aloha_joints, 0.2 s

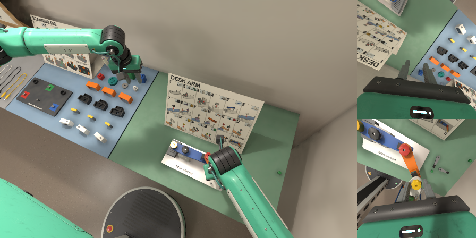R joints 35 65 -62 119 -120 81 15, 431 -337 203, 0 0 -100, 59 -81 0, 36. L joints 84 29 -96 90 -95 81 -96, 624 115 321, 0 0 -100, -39 92 0, 37. Torso joints 870. Base. Camera 291 -330 968, 34 27 -90, 43 -90 -11
[1.467, 0.509, -1.675, 1.569, -1.663, 1.412, -1.673, 0.33, 0.610, 1.137, -1.075, 2.078, -2.089, 1.406, 0.258, 0.32, 0.870, 0.000, 0.000, 0.000]

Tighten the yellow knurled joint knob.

[1.467, 0.509, -1.676, 1.569, -1.663, 1.412, -1.673, 0.33, 0.605, 1.138, -1.070, 2.081, -2.090, 1.406, 0.294, 0.32, 0.870, 0.000, 0.000, 0.000]
